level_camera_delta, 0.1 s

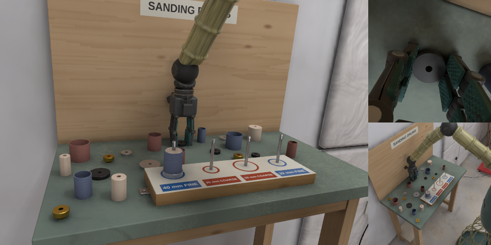R 7 300 864, 0 100 -1, 94 0 33, 39. Camera 1180, 1 27 96, 100 -5 0

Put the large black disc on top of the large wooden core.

R500488496500500500493
